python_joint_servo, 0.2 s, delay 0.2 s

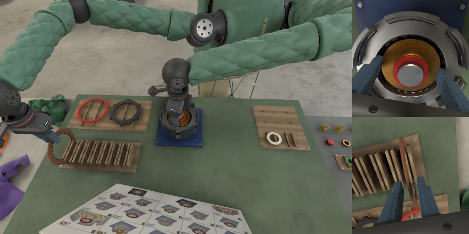R joints 39 111 -40 92 106 -90 6, 472 -902 130, 0 0 -100, -31 -95 0, 22. L joints 116 -18 -97 89 -65 76 -18, 458 -458 83, 0 0 -100, -86 50 0, 80. Torso joints 476. Camera 838 -536 629, -56 10 -82, 24 97 -5
right.servo_j([0.683, 1.937, -0.700, 1.599, 1.845, -1.575, 0.113])
right.gripper.move(0.022)
left.servo_j([2.021, -0.320, -1.690, 1.546, -1.130, 1.326, -0.311])
left.gripper.move(0.080)
torso.move(0.476)

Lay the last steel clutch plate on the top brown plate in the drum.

right.servo_j([0.684, 1.941, -0.703, 1.605, 1.841, -1.569, 0.116])
right.gripper.move(0.000)
left.servo_j([2.021, -0.321, -1.689, 1.543, -1.129, 1.328, -0.312])
left.gripper.move(0.073)
